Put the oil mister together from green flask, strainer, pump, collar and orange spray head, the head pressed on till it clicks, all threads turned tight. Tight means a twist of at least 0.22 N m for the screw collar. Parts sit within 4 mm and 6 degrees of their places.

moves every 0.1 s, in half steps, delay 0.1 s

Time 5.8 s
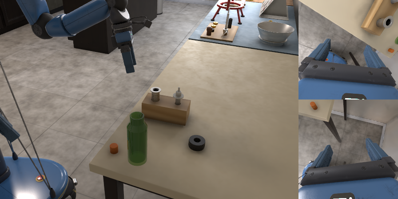C532 R421611371559580489501486401094e325590423 L485613481521596480500480402094e401586514

hold
B501502499
B504509495
B508518490
B512527485
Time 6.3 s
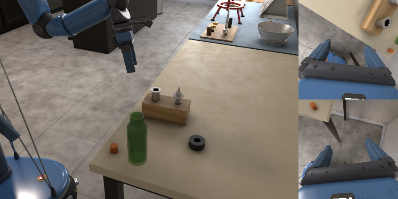C532 R421611371559580489500486401094e326590424 L486612481521596480499480402094e403586515

B515535480
B519542476
R504500503 B522548473
B524553470
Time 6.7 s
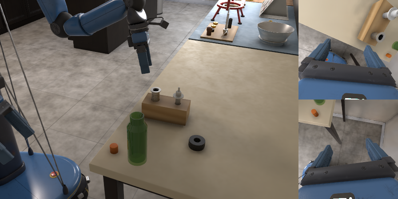C532 R429611375558580485494486401094e336590432 L501612480520596479493480402094e418586519

B526556467
B528559466
B529561465
B529562465
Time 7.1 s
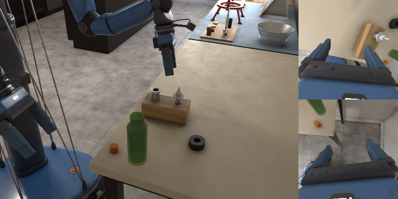C532 R441611379557580479484486402094e353590445 L523612477517596477483480404094e443586523

B528560465
B527558466
B525554469
B523550472
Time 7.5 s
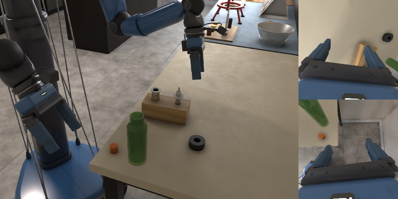C532 R452611382554580474475486404094e374590457 L544613471515596475474480406094e471586525

B520544475
B517537478
B513529483
B509521488
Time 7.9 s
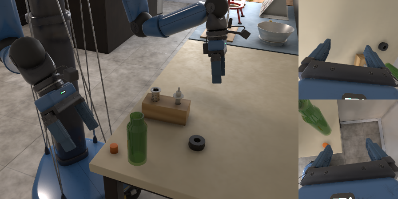C532 R463612383552580469467486407094e389590465 L561613465513596474466479408094e492586525

B505513493
hold
hold
L496496500
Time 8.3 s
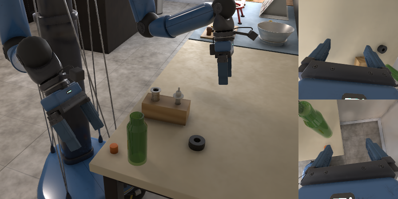C532 R465612384551580469465486407094e395590467 L565613463512596474464480409094e499586524

hold
hold
hold
hold
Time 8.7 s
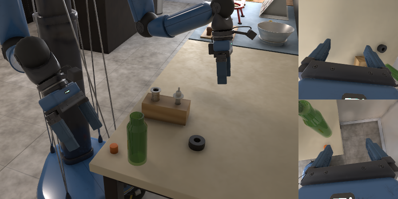C532 R464612384551580469465486407094e394590467 L564613463512596474464480409094e499586524

hold
hold
L486494498501504497462
L471490494502508495500
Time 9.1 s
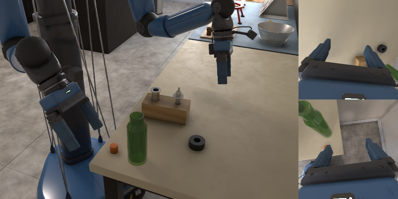C532 R464611384551580469465486407094e394590467 L564612463513596474464480409094e499586525

L448484489503514492500
L426478484502520490500
L411474481503526488500
L406476479502528486500
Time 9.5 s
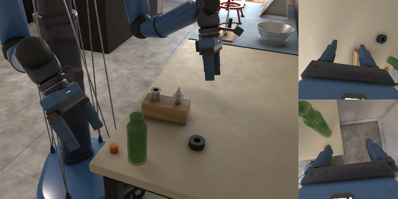C532 R465612384551580469465486407094e394590467 L554609461515595474454483413061e492588526

L403482478502528486500
L403492478502526486500
L405502477499528485500
L405510477498528486500
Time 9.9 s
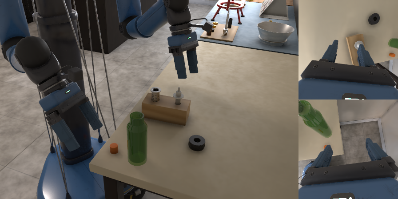C532 R464612384551580469465486407094e394590467 L530605455522593471433493426056e482590530

L407514478498526487500
L414516479497524488500
L439512485497518493500
L463508491498512496500
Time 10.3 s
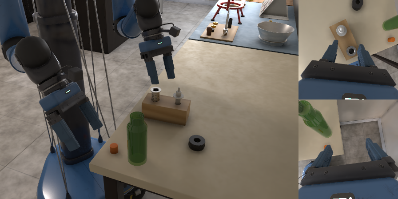C532 R464611384551580469465486407094e394590467 L511608450525590465420499440056e475592538

L482506495499506498500
hold
hold
hold
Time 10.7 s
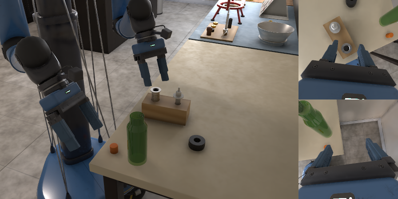C532 R465612384551580469465486407094e394590467 L507609450525590464418500443056e474592540

L501506502
L501514502
L503524501
L503528501
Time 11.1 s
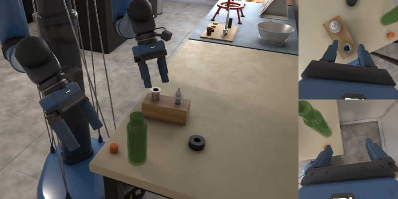C532 R464611384551580469465486407094e394590467 L508612450525590464418500443056e474592541

L501524502
L501516502500500500460
L500508500500500500460
L500502500500498500460
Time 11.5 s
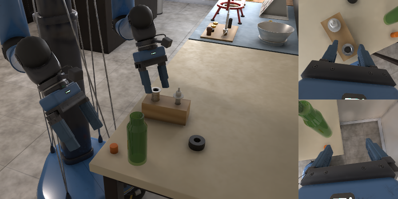C532 R464611384551580469465486407094e394590467 L508616450525590464418500443056e473592543

hold
L500500500500500500460
L500500500500500500466
hold
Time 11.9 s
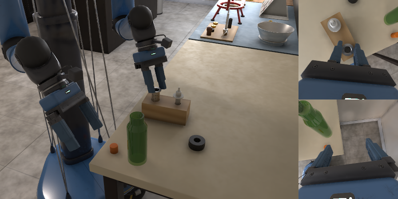C532 R464611384551580469465486407094e394590467 L508616450525590464418500442034e473592543

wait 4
L498488501
L498472501
L500446500
L501426497
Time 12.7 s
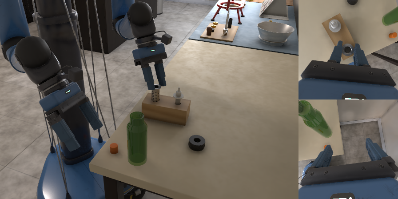C532 R465611384551580469465486407094e394590467 L508612450525590464418500442034e473592542

L496416487500502500500
L492416473497504499500
L484420452492508497500
L476428432489510496500
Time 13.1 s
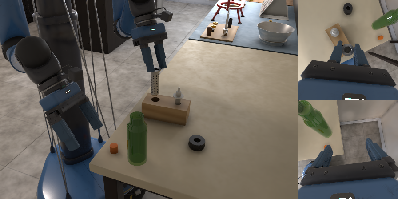C532 R465611384551580469465486407094e394590467 L507594446525589462417499444034e476591531

L469436417490512498500
L465446408493514499500
L465456404497514499500
L465464404500514500500
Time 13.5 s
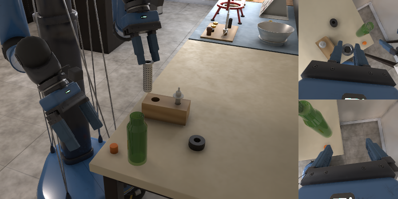C532 R464611384551580469465486407094e394590467 L501582430523586455413498451034e478586513

L464472406507514501500
L465480413512512503500
L473488435510508502500
L483494459505506502500
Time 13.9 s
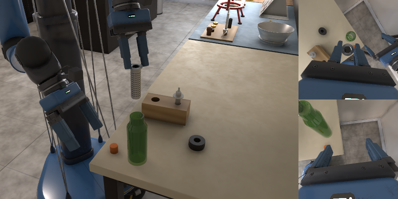C532 R464612384551580469465486407094e394590467 L493576407517589459408500460034e477576494

L491496482
hold
L502500504
hold
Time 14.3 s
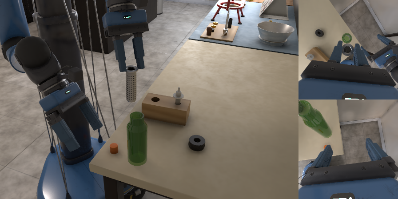C532 R464612384551580469465486407094e394590467 L491575403516590460407500462034e477573489

hold
hold
L504502489
L508504479502500499500
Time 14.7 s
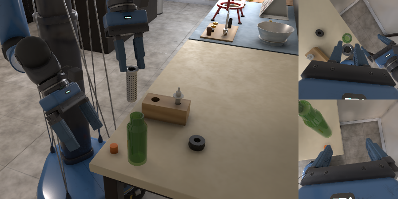C532 R464612384551580469465486407094e394590467 L491575404516590460407500462034e477573489

L512508465
L515512457
L512516465502500499500
L508520479
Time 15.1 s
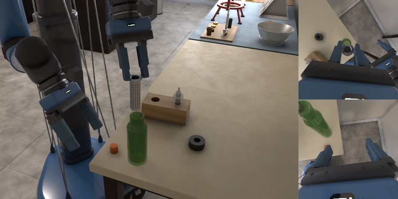C532 R464611384551580469465486407094e394590467 L494578396516591461407501462034e478570485

L502530490
L500542500
L499556503
L500568500
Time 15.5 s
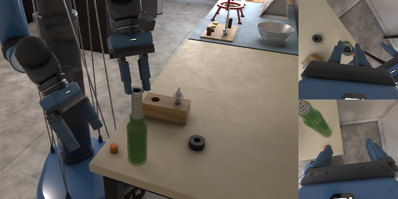C532 R464612384551580469465486407094e394590467 L495584394517591462407501462034e478570486

L500568500
L500558500
L498538501
L498520501499500498517
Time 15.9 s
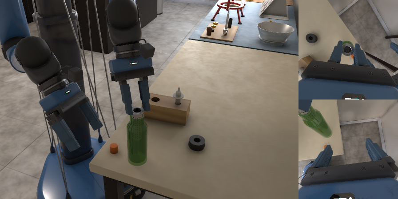C532 R465612384551580469465486407094e394590467 L495600394517591462407501462034e478574490

L499508503
hold
hold
hold
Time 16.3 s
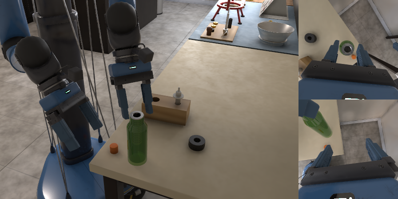C532 R464611384551580469465486407094e394590467 L495601394518590461407502462051e477575492

hold
L499494503
L498486505
L500478513
L504476527501498502490
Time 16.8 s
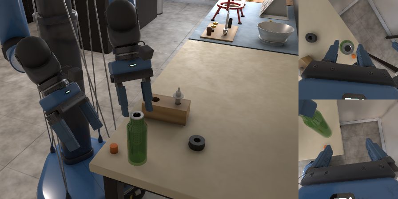C532 R464612384551580469465486407094e394590467 L494599395517591461407502462051e477575492

L520486546501492502500
L538498561501486502500
L551510575501484502500
L558516583503482501500
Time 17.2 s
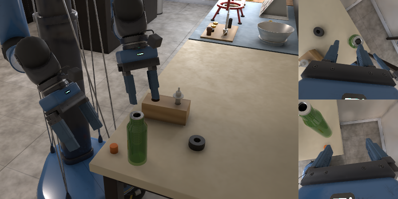C532 R464612384551580469465486407094e394590467 L499597403519591462410501457051e479578497

L559518587502482499500
L558516585502482499500
L558516585503482501500
L558518583503480501500
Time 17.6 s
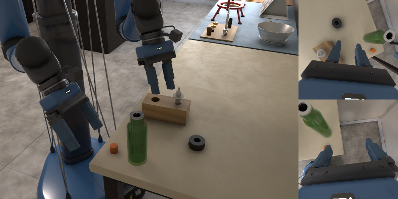C532 R465611384551580469465486407094e394590467 L513601424523591466417501444041e481585511

L554518581503482501500
L551514573503484501500
L537510553501488502500
L522506532500492500500
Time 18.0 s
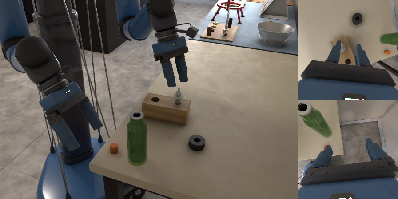C532 R465611384551580469465486407094e394590467 L524604441526592471425500434041e482589522

L510502515
hold
L500500500
hold
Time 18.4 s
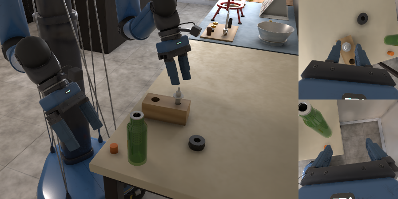C532 R464612384551580469465486407094e394590467 L526605444527592471426500432041e481590525

hold
L500506500
L500516500
L501530502
L499538503
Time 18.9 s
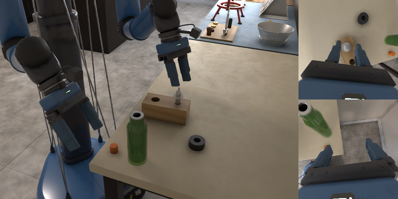C532 R465611384551580469465486407094e394590467 L526606444527592471426500432041e481590526

L499538503
L500530500
L500522500
L500514500500500500460
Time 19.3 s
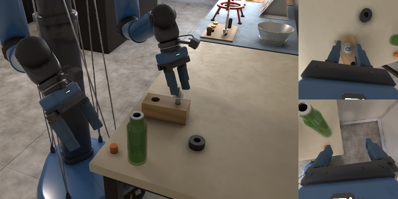C532 R464611384551580469465486407094e394590467 L526615444527592471426500432041e480590529

L500506500500498500500
hold
hold
hold
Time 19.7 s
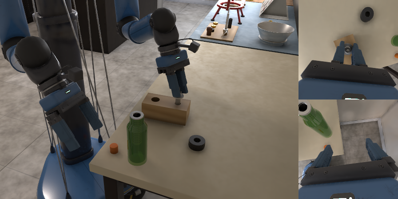C532 R464612384551580469465486407094e394590467 L526616444527592471427500432024e480591529

hold
hold
L501490502
L499476503
L498456501
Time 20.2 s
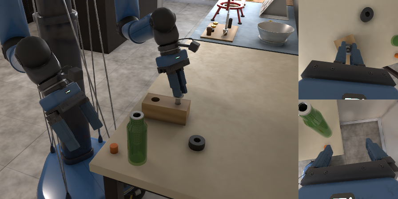C532 R464612384551580469465486407094e394590467 L526616444527592471427500432017e480591529

L499438498
L494424492497502499500
L487416482491504495500
L479412470485510492500
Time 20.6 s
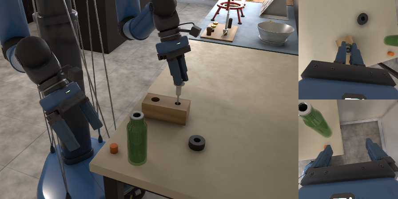C532 R465611384551580469465486407094e394590467 L526603444527591470427500432017e482589525

L469412459482514491500
L462416447480516492500
L454428440484516494500
L444446434490518498500
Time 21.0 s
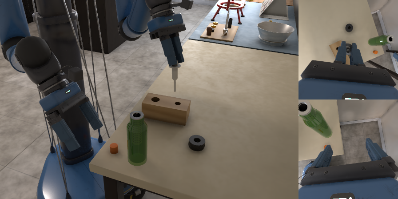C532 R465611384551580469465486407094e394590467 L520586437530586458421497438017e482587517

L439464429500518500500
L433482426511518504500
L428494424516518506500
L429500425519518507500
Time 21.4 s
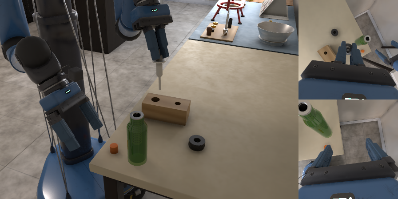C532 R465611384551580469465486407094e394590467 L508576422525584452414496449017e481582503

L434500432520516506500
L451500448515512504500
L469500468510508502500
L487500486
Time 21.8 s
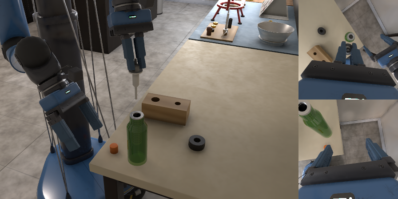C532 R464612384551580469465486407094e394590467 L494576406516591462408499460017e478572488

hold
hold
hold
hold
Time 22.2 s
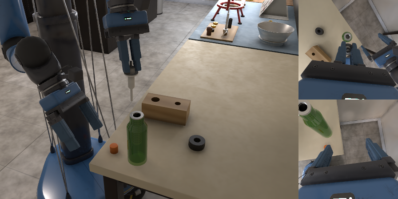C532 R465611384551580469465486407094e394590467 L491576403515592464407500462017e477571487

hold
L503500492
L507502483
L513508472
